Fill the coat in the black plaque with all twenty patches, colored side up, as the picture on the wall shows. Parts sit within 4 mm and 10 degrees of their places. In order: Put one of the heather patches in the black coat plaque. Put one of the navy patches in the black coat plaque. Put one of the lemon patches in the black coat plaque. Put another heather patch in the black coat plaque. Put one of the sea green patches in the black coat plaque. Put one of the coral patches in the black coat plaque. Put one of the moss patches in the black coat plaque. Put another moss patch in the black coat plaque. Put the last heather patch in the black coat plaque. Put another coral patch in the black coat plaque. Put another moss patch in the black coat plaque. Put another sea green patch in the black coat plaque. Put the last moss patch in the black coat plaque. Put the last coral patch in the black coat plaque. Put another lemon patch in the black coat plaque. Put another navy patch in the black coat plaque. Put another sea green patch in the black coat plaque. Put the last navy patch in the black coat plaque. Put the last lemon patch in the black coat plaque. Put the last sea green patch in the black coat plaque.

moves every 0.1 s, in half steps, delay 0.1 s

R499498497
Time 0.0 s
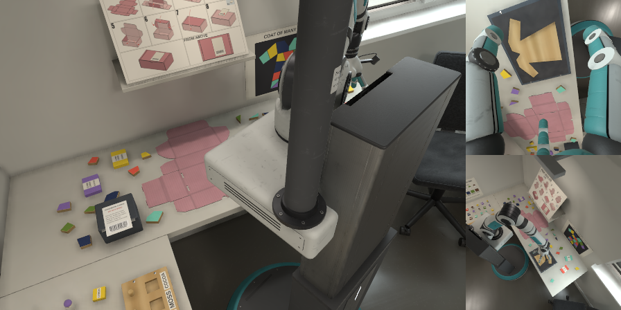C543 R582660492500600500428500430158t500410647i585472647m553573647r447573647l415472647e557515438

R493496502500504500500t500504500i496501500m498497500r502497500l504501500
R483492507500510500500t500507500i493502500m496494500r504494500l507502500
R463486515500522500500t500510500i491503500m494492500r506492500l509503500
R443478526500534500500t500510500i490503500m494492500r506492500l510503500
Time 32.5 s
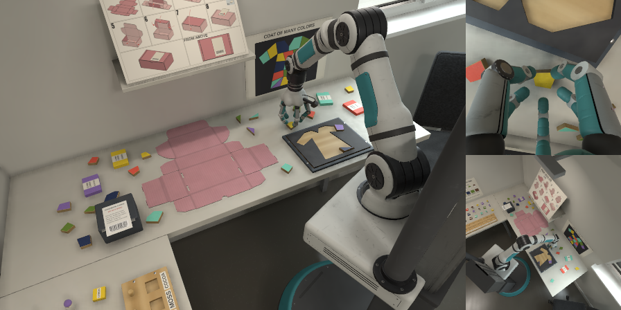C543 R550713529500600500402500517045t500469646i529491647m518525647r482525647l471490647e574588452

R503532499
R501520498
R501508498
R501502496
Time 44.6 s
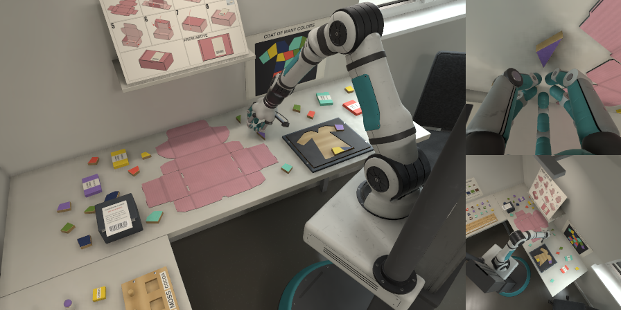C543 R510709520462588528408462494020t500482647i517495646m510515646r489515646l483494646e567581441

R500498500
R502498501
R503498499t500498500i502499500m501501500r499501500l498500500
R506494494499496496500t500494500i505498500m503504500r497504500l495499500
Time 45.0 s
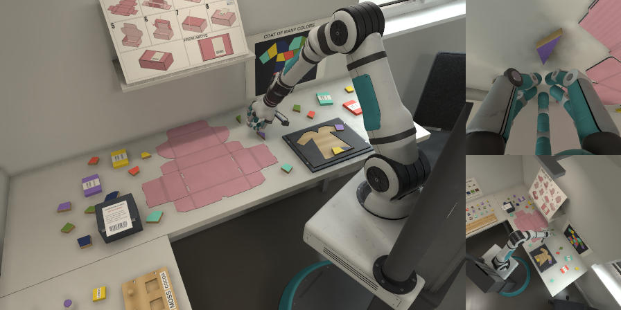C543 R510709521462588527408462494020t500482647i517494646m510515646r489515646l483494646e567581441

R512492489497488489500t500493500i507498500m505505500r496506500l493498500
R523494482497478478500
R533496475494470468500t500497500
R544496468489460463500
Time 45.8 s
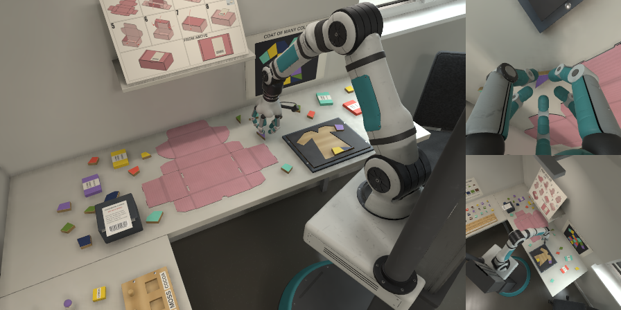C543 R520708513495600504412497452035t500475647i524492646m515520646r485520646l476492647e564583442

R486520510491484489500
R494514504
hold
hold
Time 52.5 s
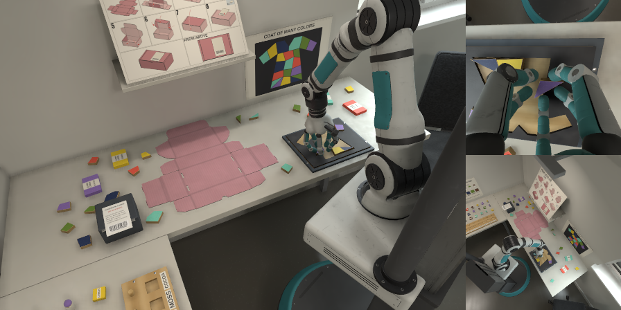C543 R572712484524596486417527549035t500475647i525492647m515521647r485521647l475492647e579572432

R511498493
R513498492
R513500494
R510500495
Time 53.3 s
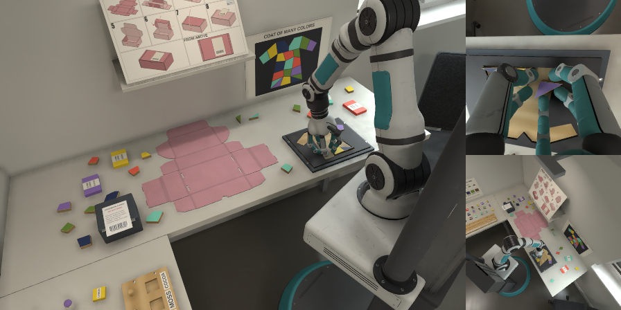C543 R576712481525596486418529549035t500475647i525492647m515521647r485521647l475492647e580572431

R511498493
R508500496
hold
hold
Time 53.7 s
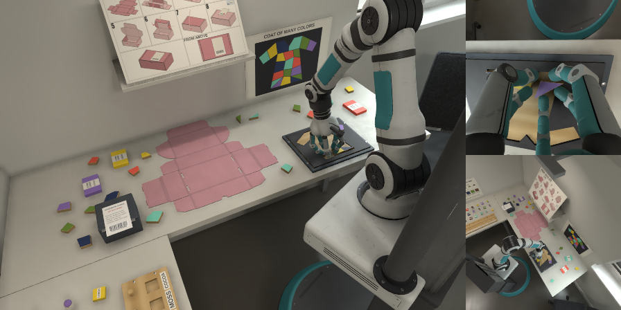C543 R578712481525596486418528549035t500475647i525492647m515521647r485521647l475492647e581571431

R501498498
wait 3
R503498497
R508498494
R511500493
R511500491
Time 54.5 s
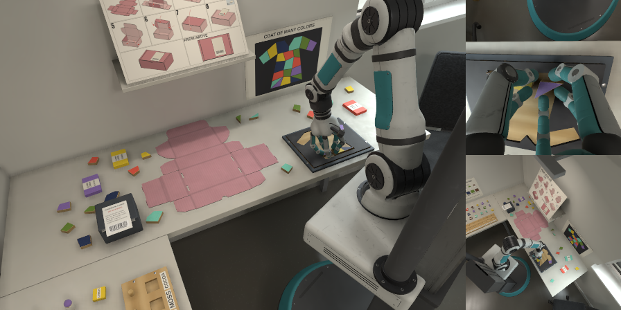C543 R579712480525596486418529549035t500475647i525492647m515521647r485521647l475492647e581571430

R511498491
R509498492
R506498496
R505498497
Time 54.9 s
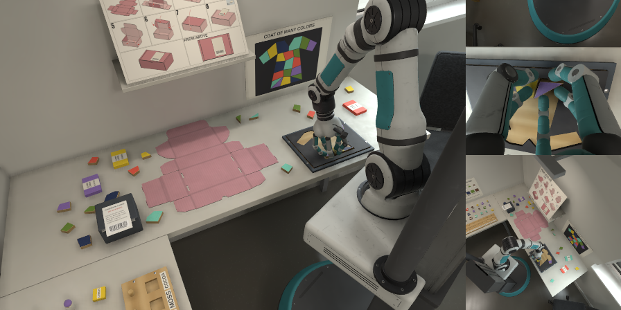C543 R580712478525596486418528549035t500475647i525492647m515521647r485521647l475492647e582570429

R503500499
R498500499
R495500503
R497498503
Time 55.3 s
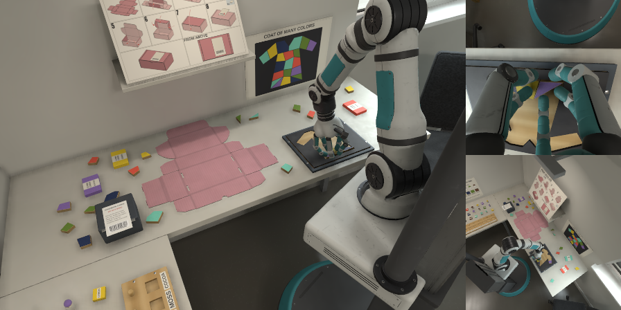C543 R580712478525596486418529549035t500475647i525492647m515521647r485521647l475492647e582570429

hold
hold
hold
R501488498
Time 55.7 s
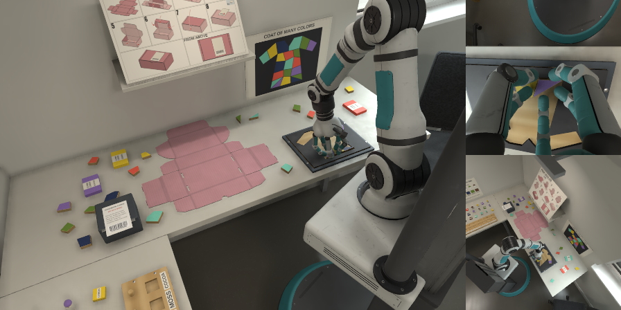C543 R580712479525596486418529549035t500475647i525492647m515521647r485521647l475492647e582571429

R500478500i499500500l501500500
R493480508
R481486519501502503500
R462492538503504505500
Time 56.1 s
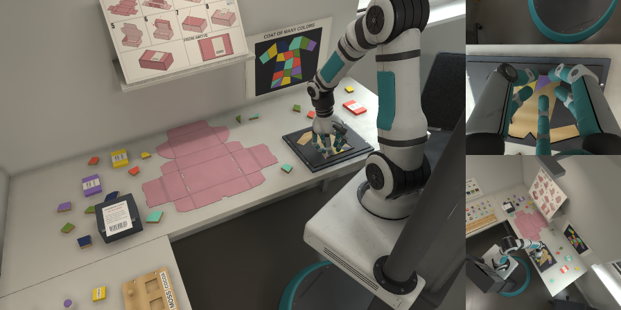C543 R578709481524596486418528550035t500475647i524492647m515521647r485521647l476492647e582570428

R446498556504504506500
R430500574506506506500
R418500585508508509500
R411498591507508511500
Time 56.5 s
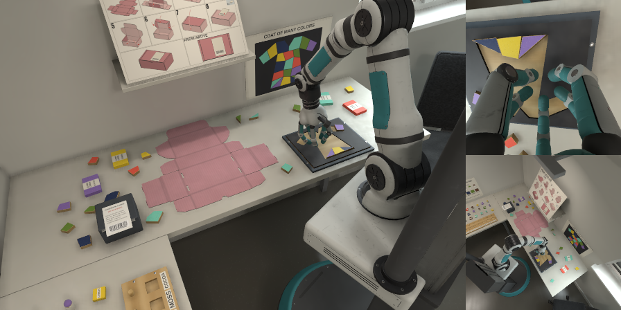C543 R563708496519598489419522555035t500475647i524492647m515521647r485521647l476492647e577575436

R409498592507508511500
R409498592508510509500
R409500590510510509500
R411498591509508511500
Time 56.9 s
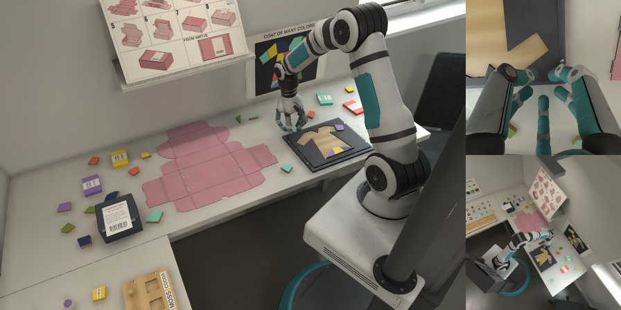C543 R543708516512599493422514561035t500475647i524492647m515521647r485521647l476492647e569585447

R411498591507508511500
R411498593507508511500
R414500590509508511500
R424498576507508511500
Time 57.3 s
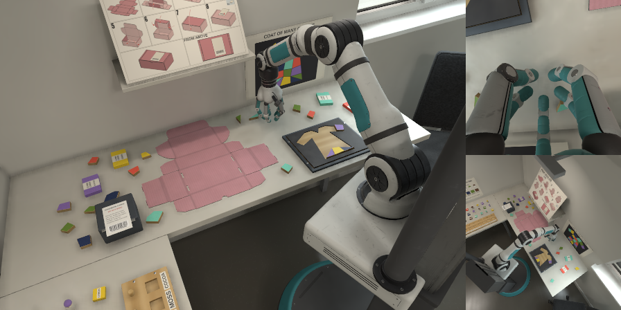C543 R523709536505600497425505566035t500475647i524492647m515521647r485521647l476492647e561599457

R438500560506506508500
R461510542504504506500
R477518526
R490514511
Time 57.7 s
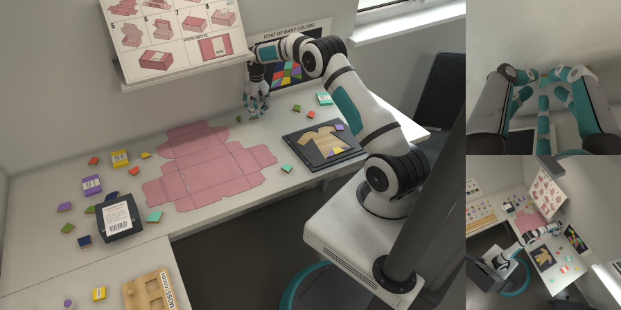C543 R513711546501600499427501569035t500475647i524492647m515521647r485521647l476492647e556610463

hold
hold
hold
R503514499502500501500
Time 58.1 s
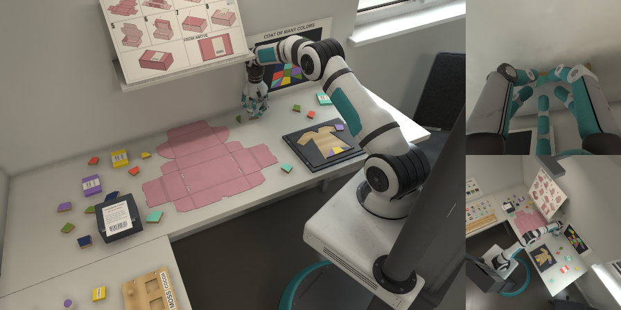C543 R512712547500600499427501568035t500475647i524492647m515521647r485521647l476492647e556611463

R504528501
R504530499
R502522501
R501512498
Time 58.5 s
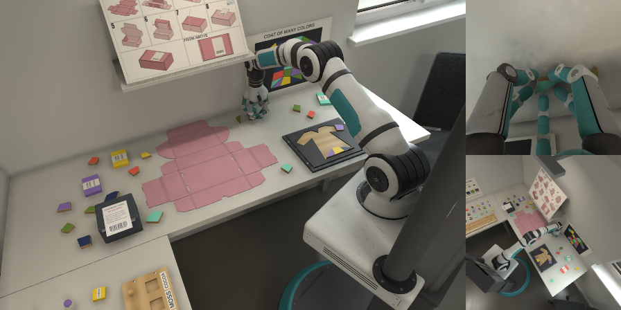C543 R512717547500600500427500568035t500475647i524492647m515521647r485521647l476492647e556614464

hold
hold
Rt500502500i498501500m498498500r501498500l502501500
Rt500505500i495502500m497496500r503495500l505502500
Rt500505500m497495500l506502500
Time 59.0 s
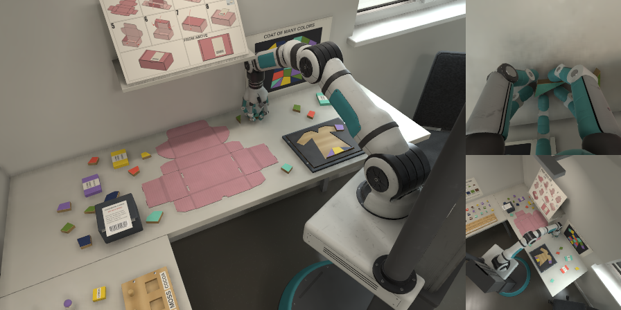C543 R512718547500600500427500568031t500477647i522493647m514519647r486519647l478493647e556614464

Rt500505500i495502500m497495500r503495500l506502500
Rt500505500i494502500m496495500r504495500l506502500
Rt500505499i499500499m499499499r504495499l501500499
Rt500505500r501499499
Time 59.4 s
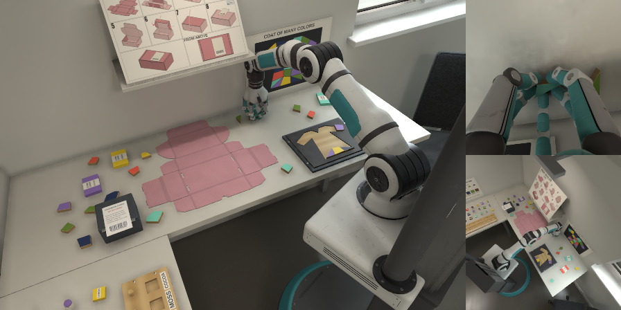C543 R512718547500600500427500568021t500483647i519494648m511516648r489515648l482494648e556614464

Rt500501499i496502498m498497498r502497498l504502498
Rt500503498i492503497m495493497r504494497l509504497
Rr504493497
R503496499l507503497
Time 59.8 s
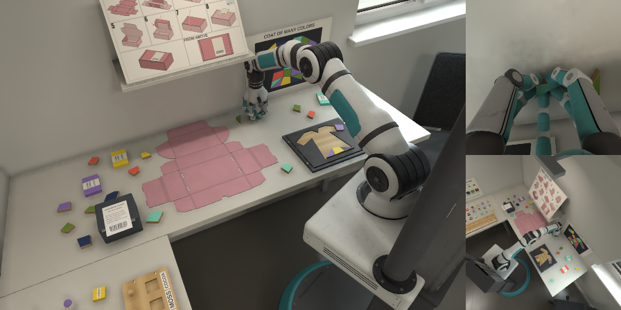C543 R512718547500600500427500568019t500484646i517492647m509515647r491515647l483494647e556614464

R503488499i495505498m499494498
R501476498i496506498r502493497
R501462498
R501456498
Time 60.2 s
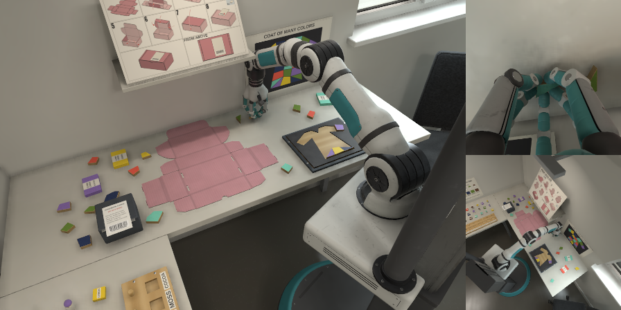C543 R512714547500600500427500568018t500484646i517492647m509515647r491515647l484494647e556612463

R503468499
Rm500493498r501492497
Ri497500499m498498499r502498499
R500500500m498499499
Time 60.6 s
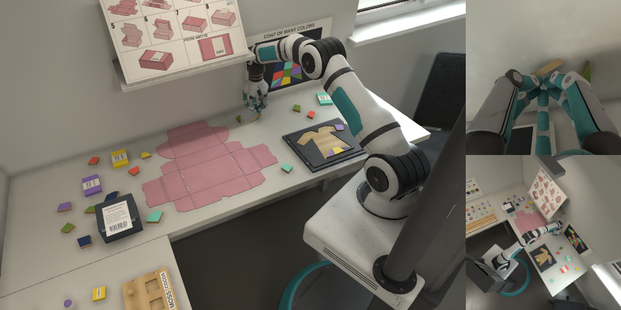C543 R513710547500600500427500568010t500486645i513497645m509510645r493509645l488496645e557610462

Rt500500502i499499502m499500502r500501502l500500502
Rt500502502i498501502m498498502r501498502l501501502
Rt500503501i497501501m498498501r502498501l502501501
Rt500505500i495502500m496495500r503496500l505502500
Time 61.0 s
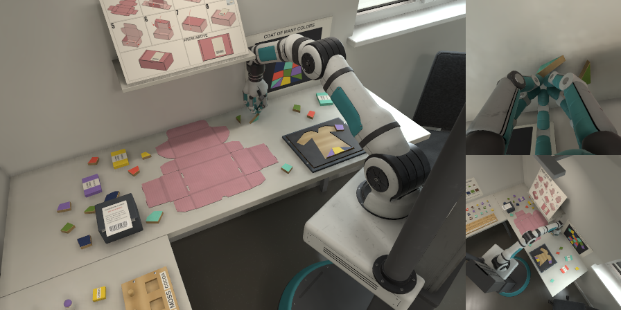C543 R512710547500600500427500568009t500487647i512496647m507510648r493510647l488496647e556610462

Rt500506500i494502500m495494501r505494501l506502500
Rt500506499i492503501m495493501r505493501l507502500
R503498497500498500500t500499499i498501500m498497500r502497500l500500499
R504498493500494500500t500495498i505498497m503505497r496505497l495499498
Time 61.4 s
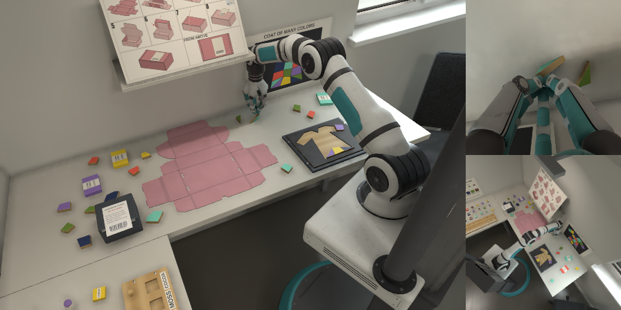C543 R513710547500600500427500568006t500488648i510497651m506509652r494508651l490496649e557610462

R508496488500488500500t500493498i509497496m505507495r495507495l492498497
R515496480500480500500t500491499i511497497m509512498r492512498l490497498
R520496471500470500500t500489500i512497500m508510499r493511499l488496500
R525496462500462500500t500492500i509497500
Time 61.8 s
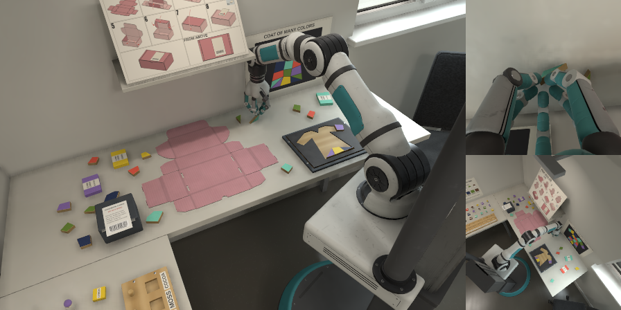C543 R515710543500600500417500556028t500478647i519494646m513518648r487518647l481494646e558605460

R528496459500458500500m502503499
R525498462500462500500
R520498471500470500500i501500500
R515498480500480500500
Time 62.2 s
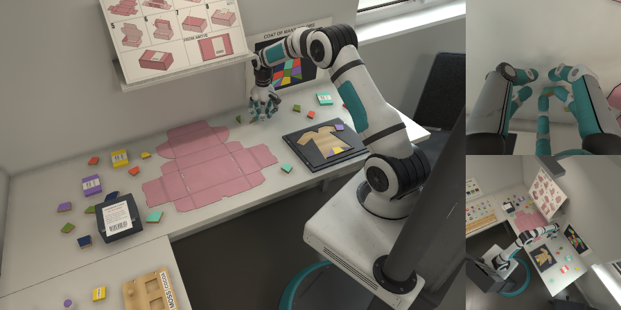C543 R520710535500600501405500532036t500474646i525492646m515521647r485521647l475492647e561597456

R508502488500490500500
R503516497500496500500
R500530500
R499528502
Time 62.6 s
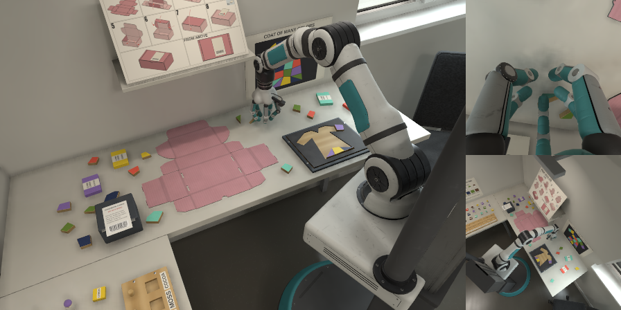C543 R521713534500600500404500527036t500474646i525492646m515521647r485521647l475492647e561598456

R497518503
R494506506
R492498512
R491494514
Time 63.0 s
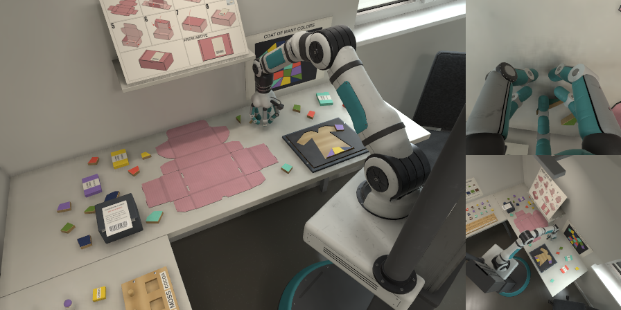C543 R519715536500600500404500527036t500474646i525492646m515521647r485521647l475492647e560600458

R492494512
R491492510
R490490511
R492492512
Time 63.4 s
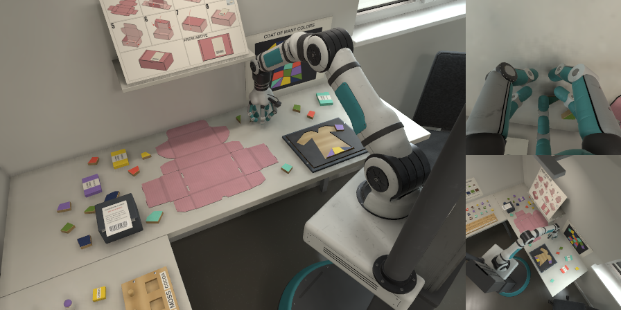C543 R517714539500600500404500527036t500474646i525492646m515521647r485521647l475492647e559603459

R492494510
R494490506
R496480505
R499476504
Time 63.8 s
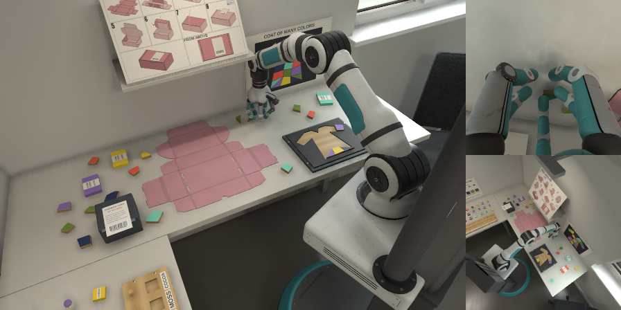C543 R516712541500600500404500527036t500474646i525492646m515521647r485521647l475492647e558604459

R499480502
R500488500
hold
hold
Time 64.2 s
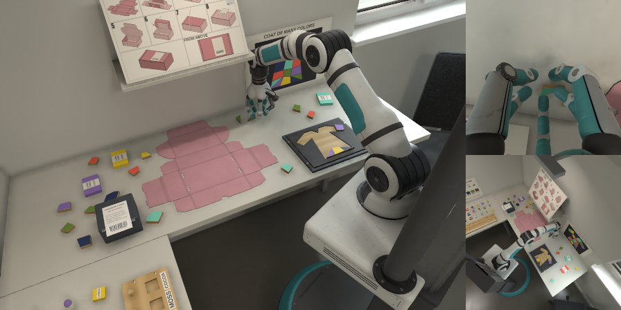C543 R515710541500600500404500527036t500474646i525492646m515521647r485521647l475492647e558603459

R488506511499510504500r500499500l501501500
R476514522496520505500t500501500i499500500
R471518524496524505500
R474514521498522506500
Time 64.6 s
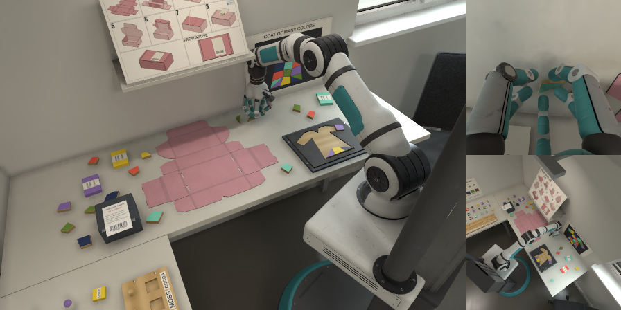C543 R511712545497600498408498538035t500475646i524492646m515521647r485521647l476492647e556610462

R486506512501514504500
hold
R501496498
R501498498500500500500
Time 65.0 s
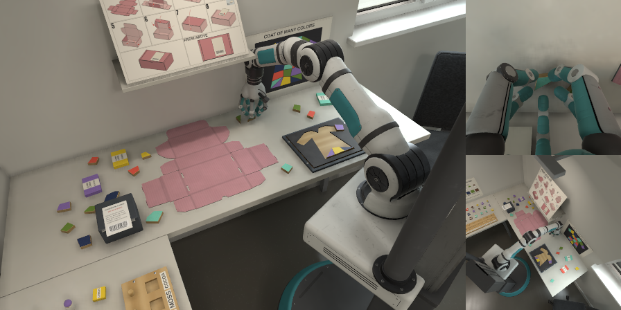C543 R509713546496600499410497544035t500475646i524492646m515521647r485520647l476493647e556612463

R501498498
R503500499
R503508499
R503520499500498500500
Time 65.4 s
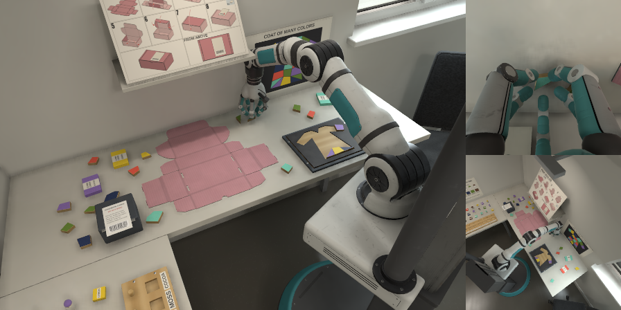C543 R509714546496600499410497544035t500475646i524492646m515521647r485520647l476493647e556613464

R503522499
R500516500
hold
R501500498
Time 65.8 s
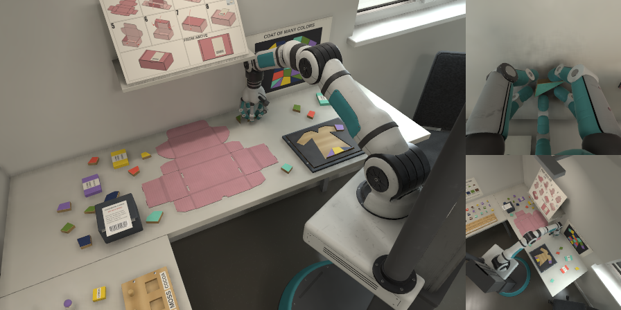C543 R509718547496600499410497543035t500475646i524492646m515521647r485520647l476492647e555615464

Rt500501500i499501500m499499500r502498500l502501500
Rt500505500i496502500m497496500r504495500l505501500
Rl505501500
Rt500505500i495501500m497496500r504495499l505501500
Rt500505500i495501500m497496500r504495499l505502500
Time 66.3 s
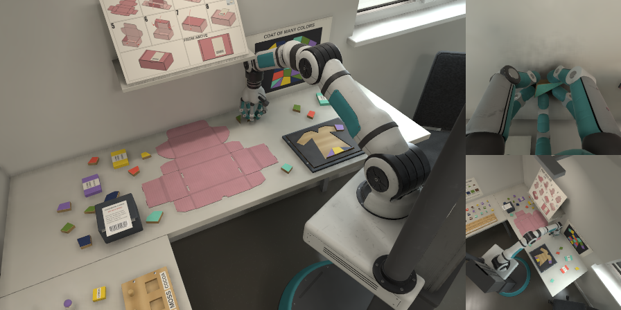C543 R509718546496600499410497543025t500480646i520494647m513517647r488516647l481494647e555615464

Rt500505500i495501500m497496500r503495500l505502500
Rt500505500i500500499m499499500r500499500l500500499
Rt500501499i496502498m498497498r502497498l503501498
R503500499t500503498i494503497m497494497r504494496l506502497
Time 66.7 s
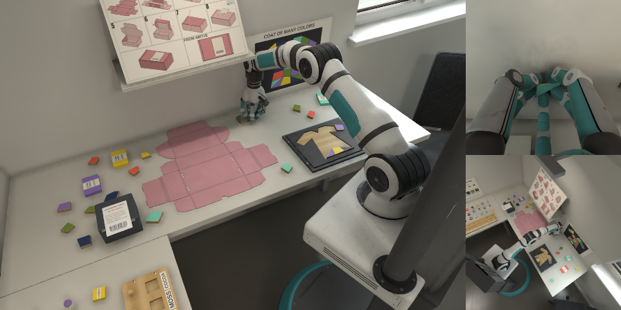C543 R509718546496600499410497543021t500483647i519493647m511516647r490515648l482494647e555615464

R504492499t500502498m497494497
R508484501i495503498
R514472502l505503498
R518464504
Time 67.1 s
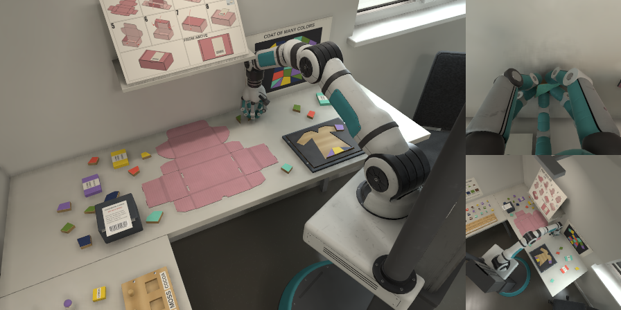C543 R510715547496600498410497543020t500483646i518493647m511516647r490514647l483494647e556613464

R514474502
R506490500
hold
Rr502494497
R501496496
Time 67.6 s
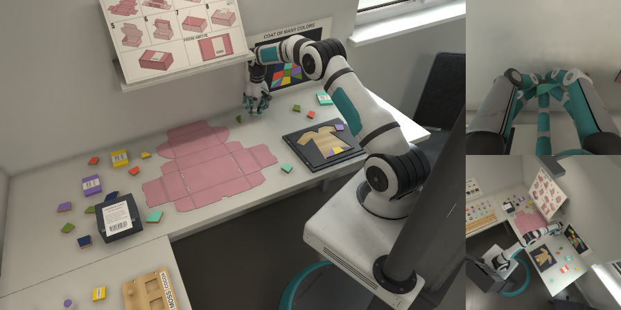C543 R512712547496600498410497543020t500483646i518493647m511516647r490515647l483494647e557611464

R504490493500506500500
R510484489500514500500
R519488481500528500500
R528494471498540499500
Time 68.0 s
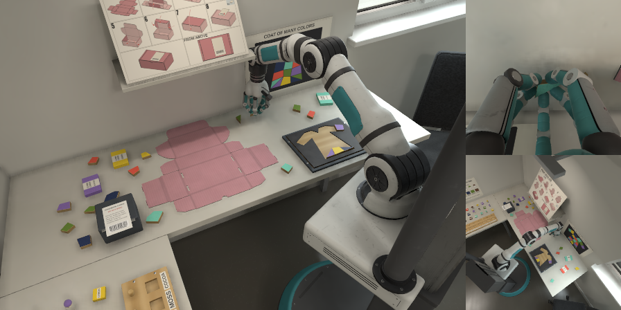C543 R513710546496600499413497550020t500483646i518493647m511516647r490514647l483494647e559607462

R536498461497552497500
R540498454499560497500
R543498451498564499500
R545496452498566499500
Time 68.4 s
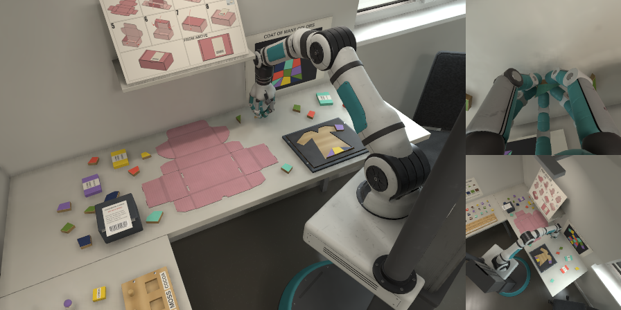C543 R521710537496600499440498580020t500483646i518493647m511516647r490514647l483494647e563597456

R545498454497568497500m499495497r502494497
R543498451497568497500
R543498451498566499500
R543498451498566499500
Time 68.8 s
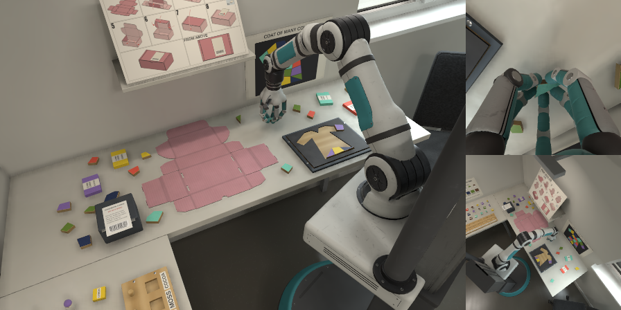C543 R530710527497600499486500599020t500483646i518493647m511515646r490514647l483494647e567588450

R545498452498568499500i496504497m499495498l504504497
R545498452499568497500
R545498452497566497500
R543498451496566499500
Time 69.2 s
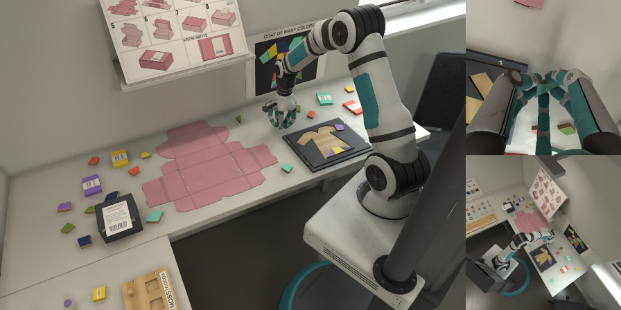C543 R540710517498600500536501593020t500483646i518493646m511516646r490514647l483494647e572581444

R543498451498568499500
R543498451499568497500
R543498453499566497500
R543498451499566497500
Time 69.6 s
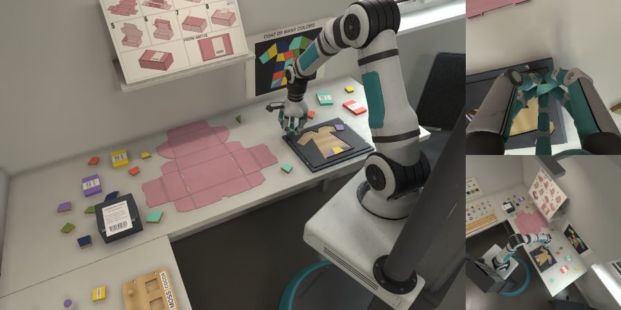C543 R549710506499600499576502565020t500483646i518493646m511516646r490514647l483494646e576576437

R545498452501566498500
R545498452501566498500
R545498454498568499500
R543498451498568499500
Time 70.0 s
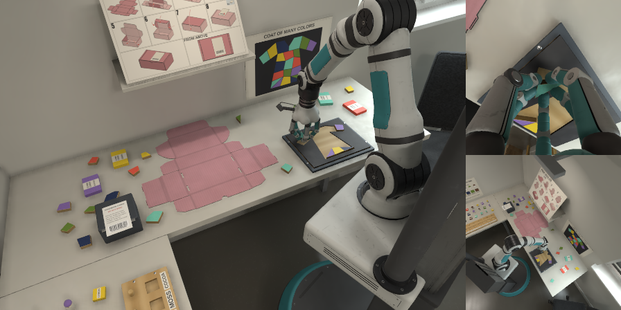C543 R559710496499600500598501520020t500483646i518493646m511516646r490514647l483494646e581571431

R543500451501566498500
R543498453501562498500
R538498462501556498500
R530500468498546499500
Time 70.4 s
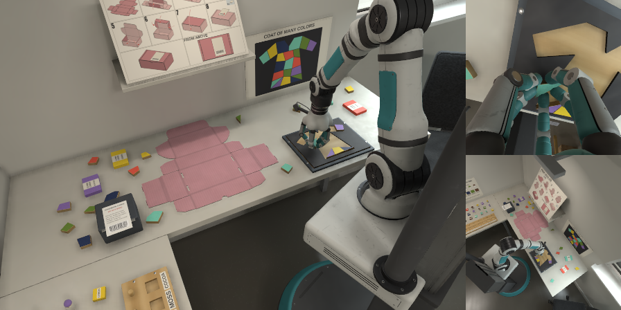C543 R568710486500600500596500472020t500483646i518493646m511516646r490514647l483494646e585568424

R520504477498530499500
R513506487500518500500
R506512494
R503516499
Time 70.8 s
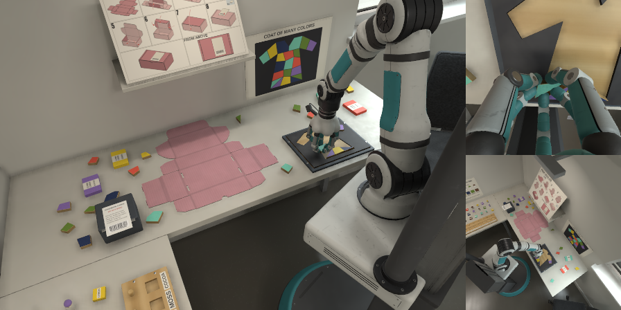C543 R571711482500600500588500453020t500483646i518493646m511516646r490514647l483494646e586567423

R500514500
R500508500i497503499m499496499r501495498l503502499
R501504498t500501500i499501500m500499500r500498500l501501500
Rt500499500i501500500m500501500r500501500l499500500
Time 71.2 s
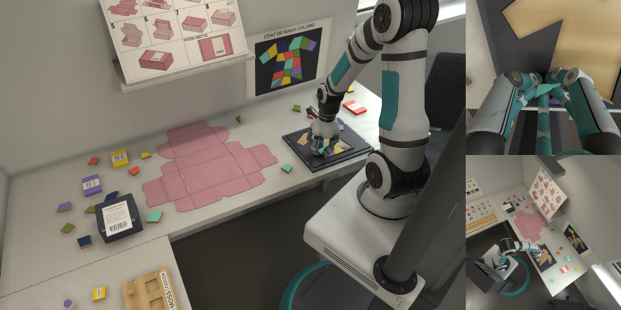C543 R571714482500600500588500453020t500483646i518493647m511516647r490514647l483494647e585568425

hold
Rm501501499r499501499l499500499
Rt500498500i501500500l499500500
R502498501500502500500t500497500i503499500m503502500r497502500l497499500
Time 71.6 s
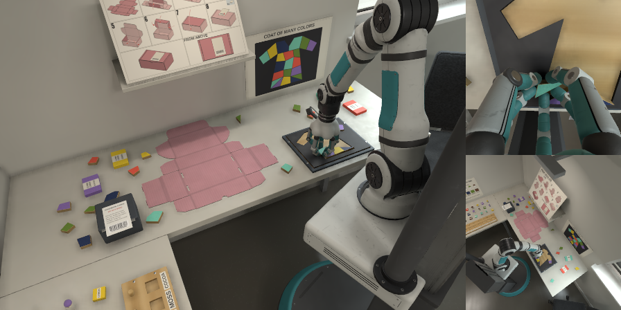C543 R571714482500600500588500453023t500482646i519493647m511517646r490516647l482494646e585568425

Rt500495500i505499500m504503500r496504500l495499500
Rt500496500l496499500
R501500498t500497500m501501500
Ri500501500
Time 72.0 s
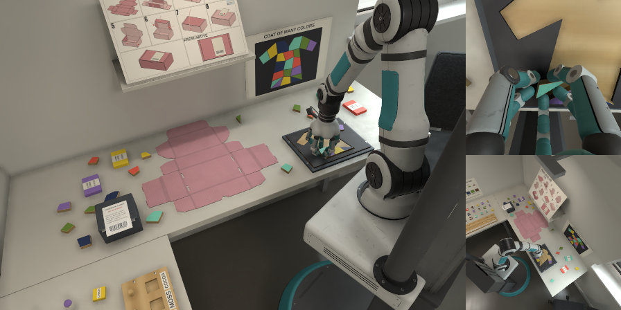C543 R572714482500600500588500452032t500477646i523492646m515520646r486519647l478493646e585568425

hold
hold
R500496500
R500490500
R503488499
